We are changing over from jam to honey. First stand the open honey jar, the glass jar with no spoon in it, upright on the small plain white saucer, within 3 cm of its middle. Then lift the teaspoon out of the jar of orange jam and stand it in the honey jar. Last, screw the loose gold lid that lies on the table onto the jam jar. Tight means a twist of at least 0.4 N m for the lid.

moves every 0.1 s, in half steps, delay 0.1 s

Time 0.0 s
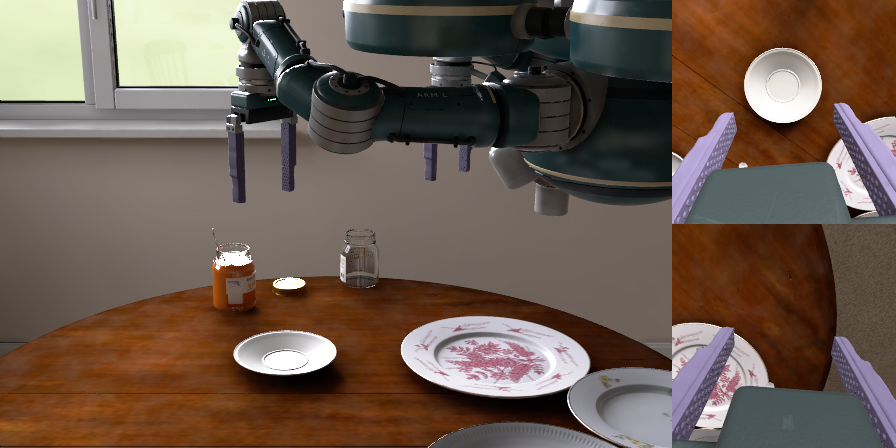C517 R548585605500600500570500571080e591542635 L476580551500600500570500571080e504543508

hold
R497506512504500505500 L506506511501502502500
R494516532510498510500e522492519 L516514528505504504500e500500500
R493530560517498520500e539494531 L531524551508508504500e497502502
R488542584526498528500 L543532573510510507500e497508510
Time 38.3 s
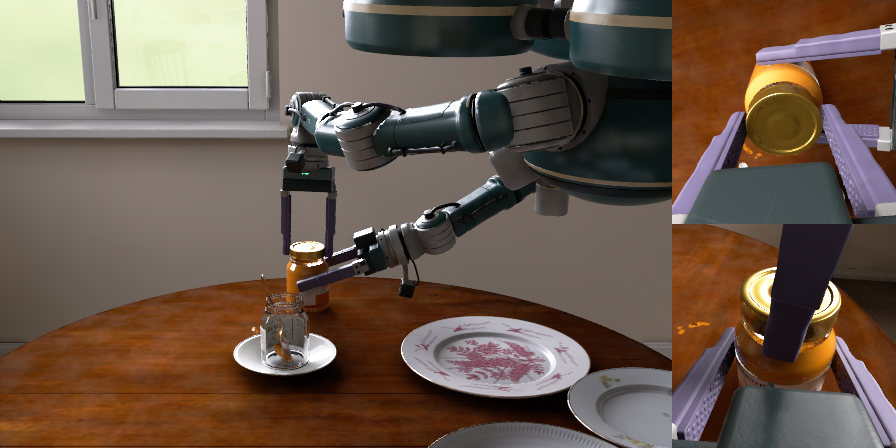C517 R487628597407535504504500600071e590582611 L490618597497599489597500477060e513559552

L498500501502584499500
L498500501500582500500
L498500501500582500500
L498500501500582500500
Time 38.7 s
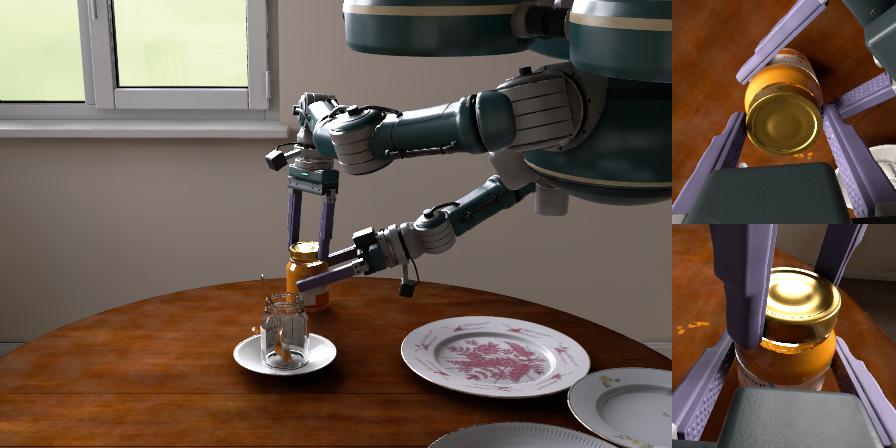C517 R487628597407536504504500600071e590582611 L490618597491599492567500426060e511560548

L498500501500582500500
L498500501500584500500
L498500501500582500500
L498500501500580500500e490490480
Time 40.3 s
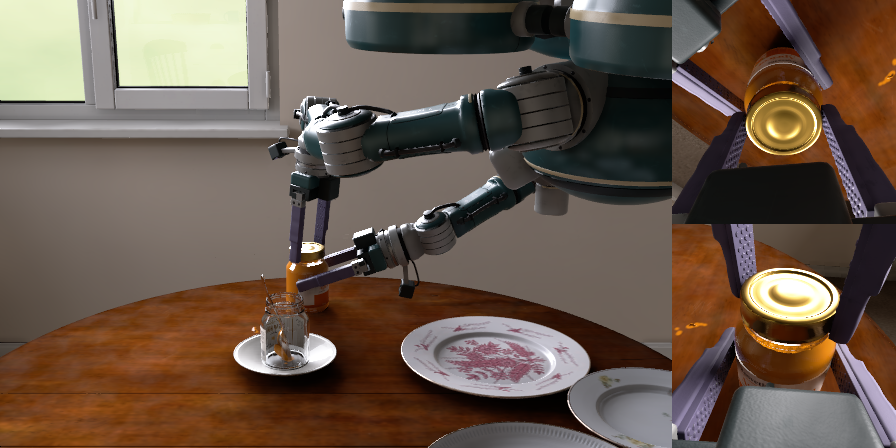C517 R487629597407536506506500600071e590582610 L490618597491599507443500418060e507558539

hold
L502500499
L502500499500506500500
L502502499499516498500
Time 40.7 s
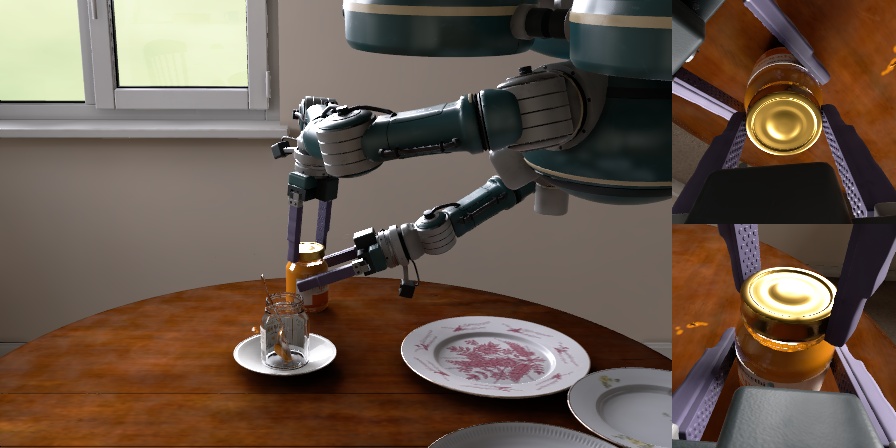C517 R487629597407535505505500600070e590582611 L490618597491599507437500422060e506558538

L502504499499528498500
L502504499500536500500
R502500499500498500490 L502504499500536500500
L500504500500526500500
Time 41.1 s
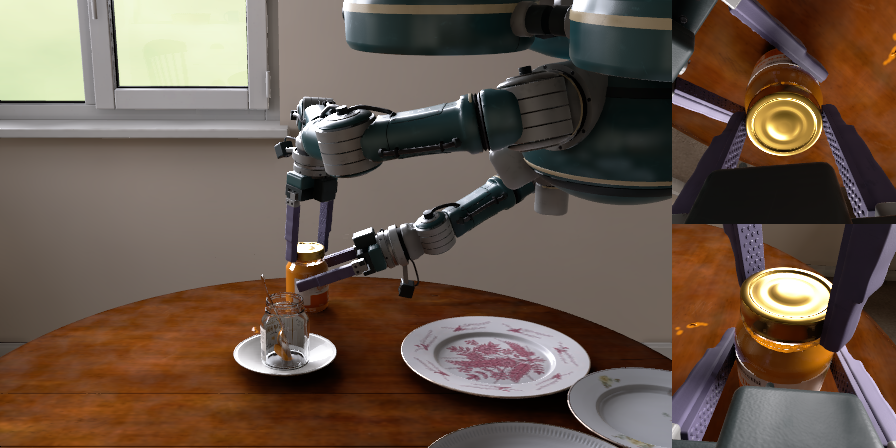C517 R487629597407536505506500600069e590582610 L490618597492599508427500432060e506558538

R502500499500494500500
hold
hold
hold
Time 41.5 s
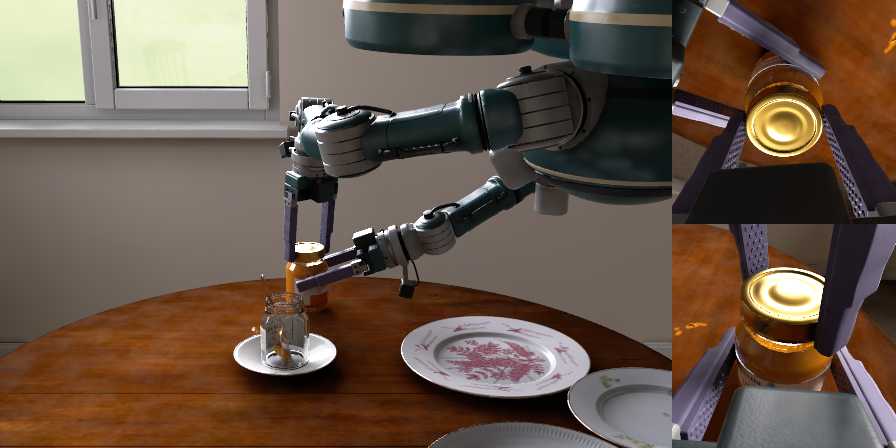C517 R487629597407536506506500600069e590582610 L490618597493599509421500439060e506558537

hold
R502500499500494500511
hold
hold
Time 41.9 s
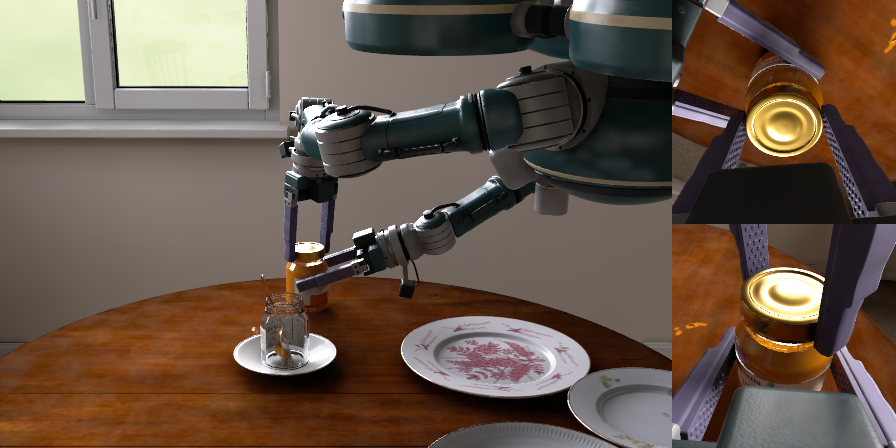C517 R487629597407536505506500600069e590582610 L490618597493599509421500439060e506558537

hold
hold
hold
R512496499 L497498500
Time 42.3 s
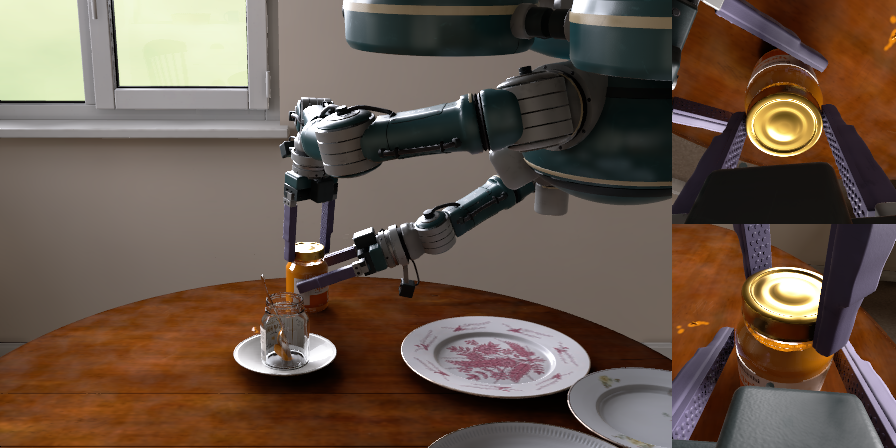C517 R487629597407536504504500600080e590582611 L490618597494599509420500441060e506558537

R532488499 L490490500500498500500
R553482500 L474486499500492500500
R567476499e541496564 L458488501501484502500
R569476498e541494557 L450492500501480502500
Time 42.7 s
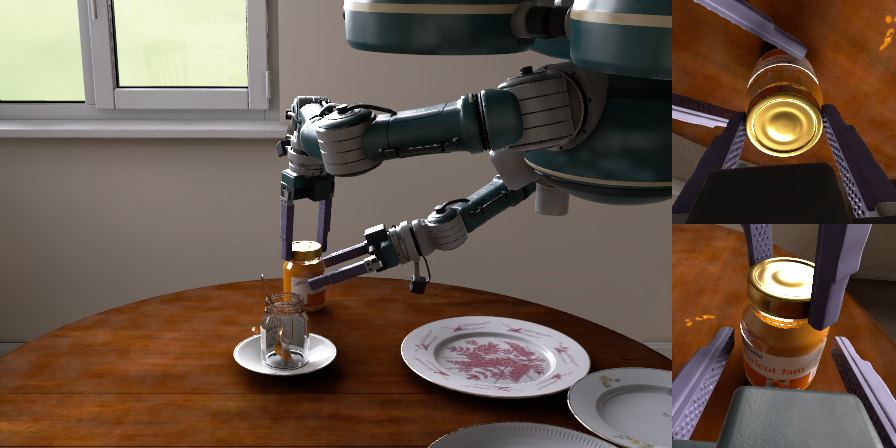C517 R493627597407536503503500600080e594583618 L488617597494599509421500439060e506558538

R557480499e533496540 L448492497500478503500
R534486499 L450492493498478501500
R514494499 L452494489500478500500
L456496488501478502500
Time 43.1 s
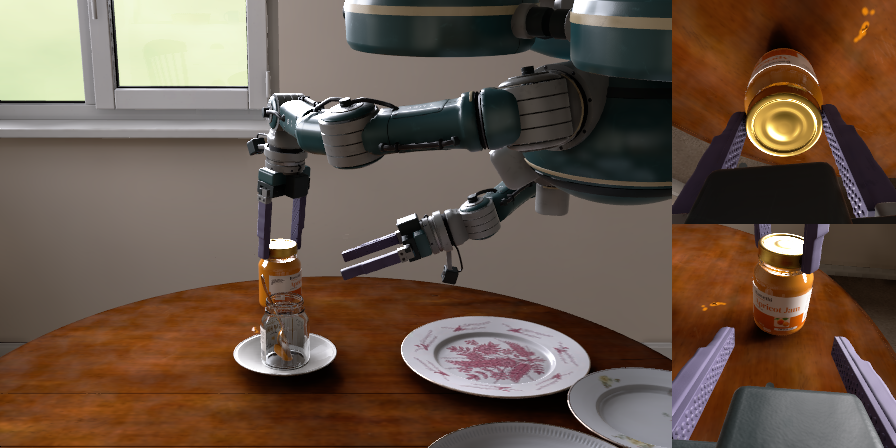C517 R505622597407536503503500600080e601581628 L477616596492599507431500427060e507556542

L456496488501478502500
L461500492501482502500
L471508495500490500500
L482508496498496501500
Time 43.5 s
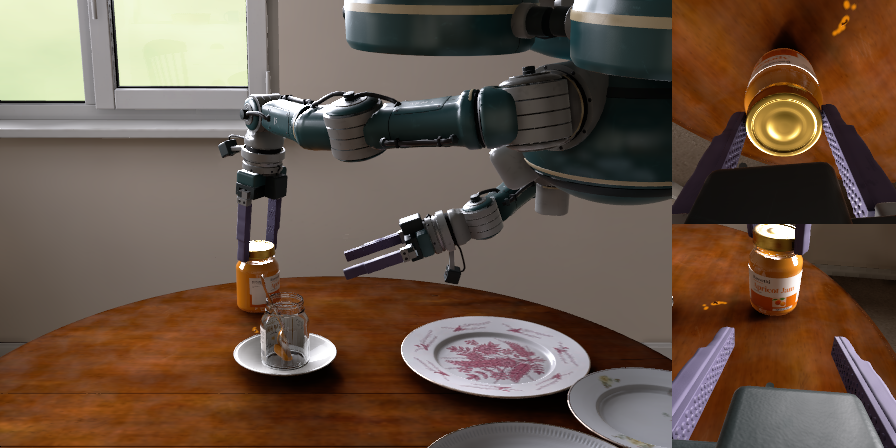C517 R506622596407536503503500600080e602582628 L468617593491599507443501418060e509554547

L492502499
hold
hold
L498498501
